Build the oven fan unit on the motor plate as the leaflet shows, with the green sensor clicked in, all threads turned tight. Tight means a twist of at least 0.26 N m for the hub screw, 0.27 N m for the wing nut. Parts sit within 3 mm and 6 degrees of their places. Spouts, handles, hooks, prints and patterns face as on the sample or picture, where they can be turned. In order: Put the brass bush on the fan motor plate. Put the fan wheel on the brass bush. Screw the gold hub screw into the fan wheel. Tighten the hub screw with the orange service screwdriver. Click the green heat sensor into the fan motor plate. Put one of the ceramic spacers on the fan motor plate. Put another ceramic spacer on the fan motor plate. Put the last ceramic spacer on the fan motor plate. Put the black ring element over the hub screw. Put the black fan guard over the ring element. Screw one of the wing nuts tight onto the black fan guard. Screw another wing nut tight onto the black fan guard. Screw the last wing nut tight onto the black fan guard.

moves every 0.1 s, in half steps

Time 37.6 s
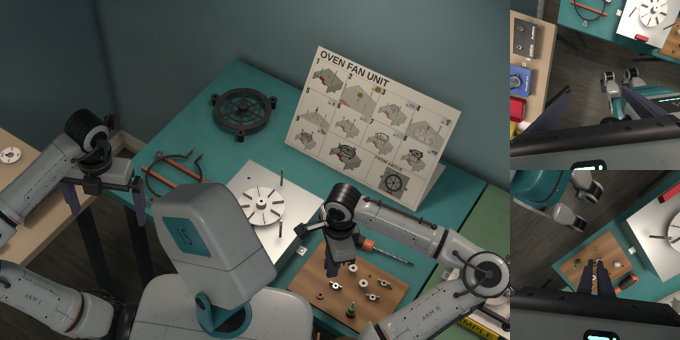C552 R547858463500600500481500598010e613801426 L429811464500600500599500484128e382770412

R470428536
R454452559e447460548
R442476577e435466560
R435486585e430476566
R434488587e426484564
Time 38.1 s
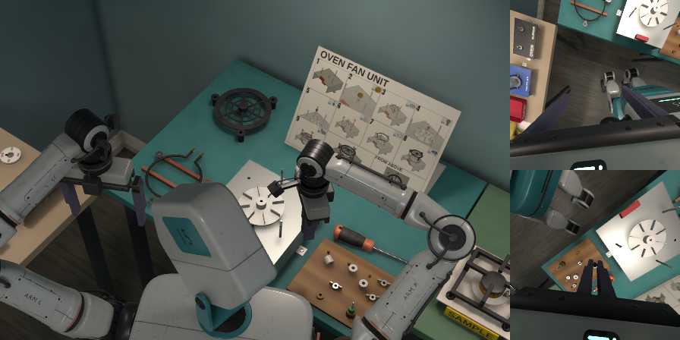C552 R534848479500600499481501598010e597791441 L429811464500600500599500484128e382770412

R434488587e422490559
R434488587e418494554
R434488587e413498551
R435492585e410506547
R440506581e412514541
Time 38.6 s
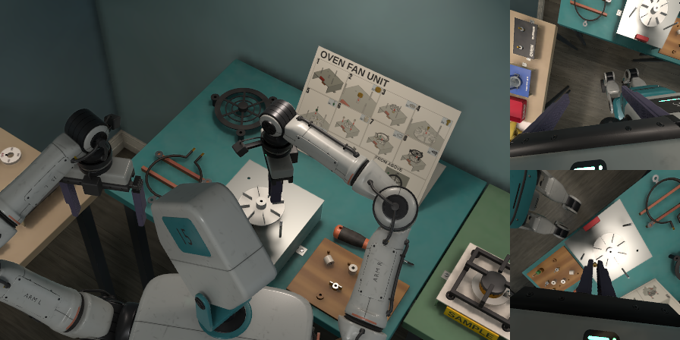C552 R514844505500600499481501598010e573790456 L429811464500600500599500484128e382770412

R446524573e420520535
R467550546
R489566519
R500556507
R501534503
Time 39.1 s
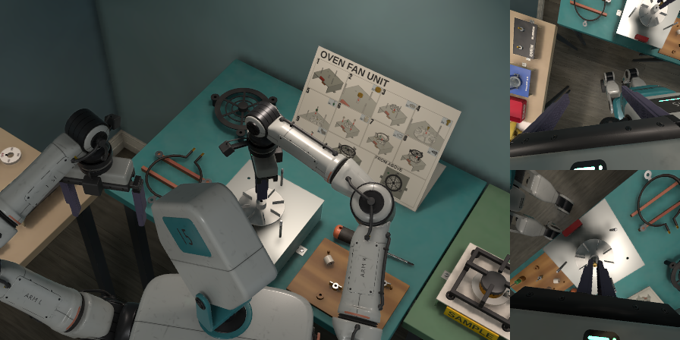C552 R508857513500600500481500598010e563797463 L429811464500600500599500484128e382770412

R500516500
hold
hold
R501506498
R501510498
R500510500
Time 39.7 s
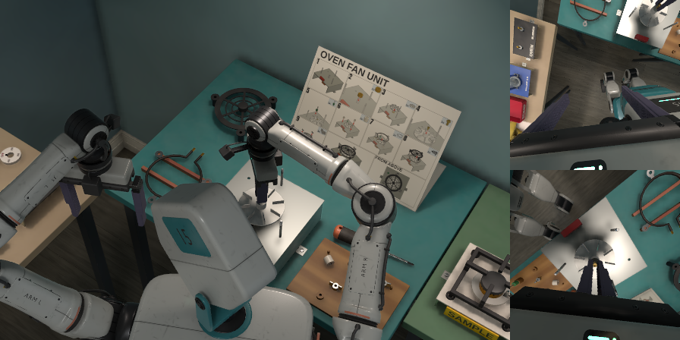C552 R508859513500600500481500598010e564798463 L429811464500600500599500484128e382770412

R500508500
R500506500
hold
R500500500
hold
R500500500
R500506500
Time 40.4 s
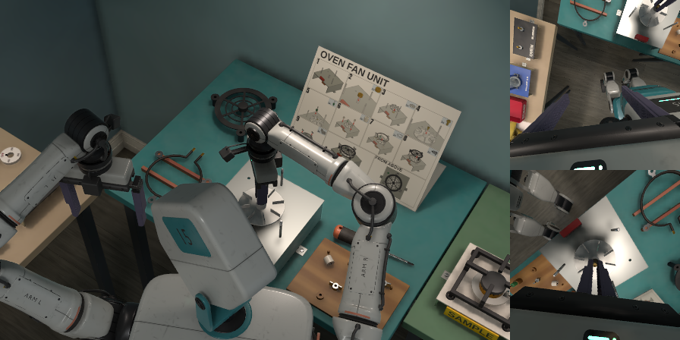C552 R508861513500600500481500598010e564799463 L429811464500600500599500484128e382770412

R500512500
hold
hold
hold
R500504500500546500500e499488495
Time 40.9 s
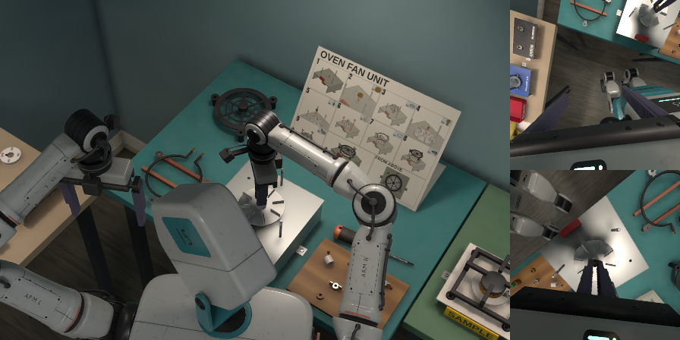C552 R508862513500600500486500599010e565799463 L429811464500600500599500484128e382770412

R500504500500590500500
R500504500500604500500e493482492
R500504500500600500500
R500502500500562500500
R501500498500522500510
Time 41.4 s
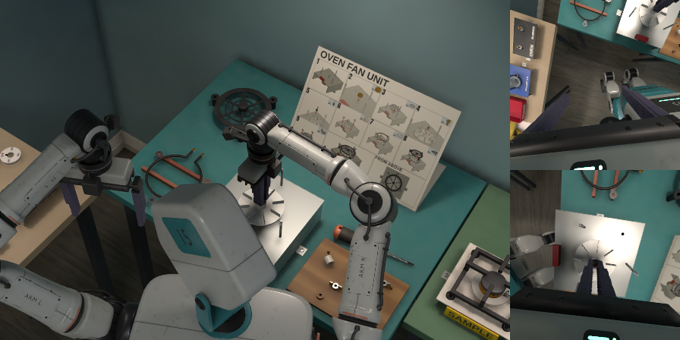C552 R508862513500600501558500581010e563795462 L429811464500600500599500484128e382770412

R501500498500504500504
hold
hold
hold
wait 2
R500500500
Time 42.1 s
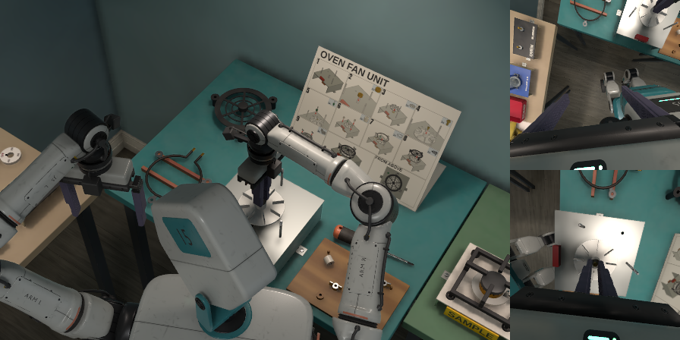C552 R508862513500600500559500581014e564795461 L429811464500600500599500484128e382770412

hold
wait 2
R509500501
R516500500
R507500504
R496500511
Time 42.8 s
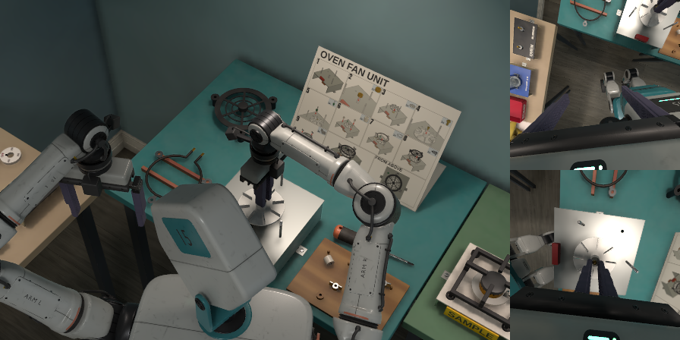C552 R509862512500600500558500581015e565795461 L429811464500600500599500484128e382770412

R484500521
R477500524e465500508
R481500510
R490500494
R503500483
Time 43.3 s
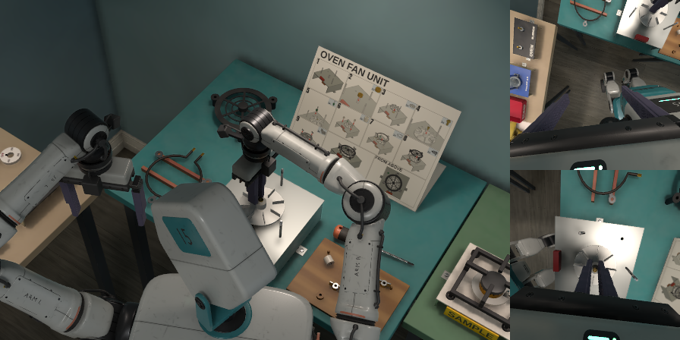C552 R505862514500600501559500581015e560795463 L429811464500600500599500484128e382770412

R518500480
R524500475
R523500476
R519500490
R513500505
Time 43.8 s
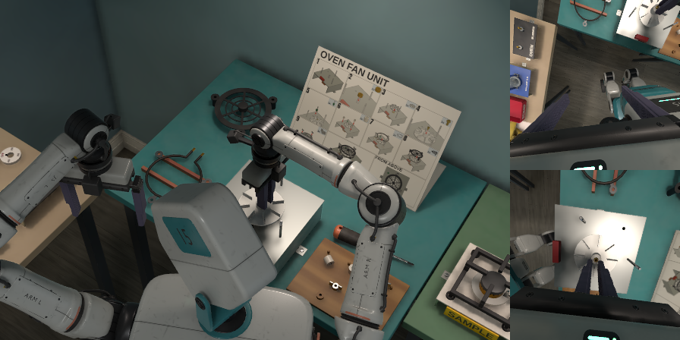C552 R511862511500600501559499581014e567794460 L429811464500600500599500484128e382770412

R497500517
R483500522
R476500525
R477500524
R483500509e477496503
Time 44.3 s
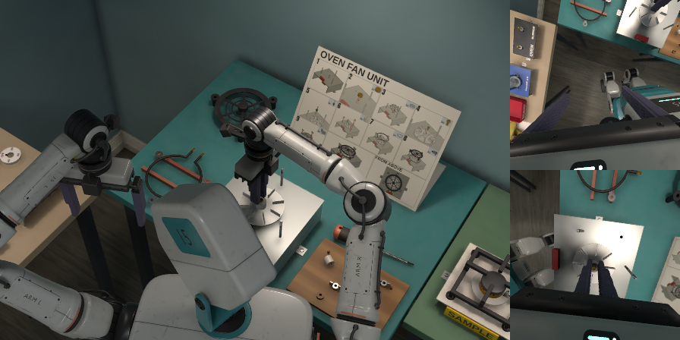C552 R506862515500600499558501581015e560797463 L429811464500600500599500484128e382770412

R487500495
R500500484
R518500480
R525500473
R525500477
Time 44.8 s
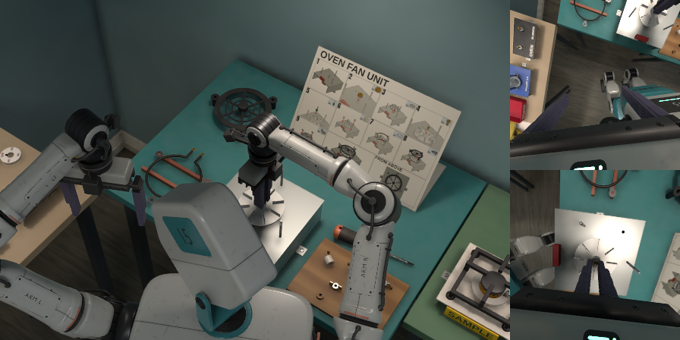C552 R509862511500600501559499581015e565794461 L429811464500600500599500484128e382770412

R518500492
R509500508
R497500517
R483502522
R475502527
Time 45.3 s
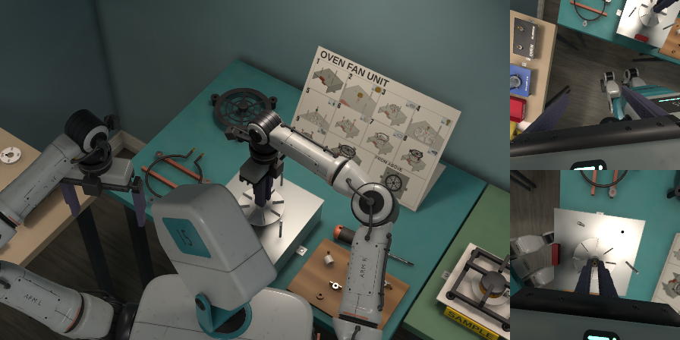C552 R508862513499600500558501581015e564796462 L429811464500600500599500484128e382770412

R477500524e464502510
R483500509e478494501
R490500494
R503500483
R518498480
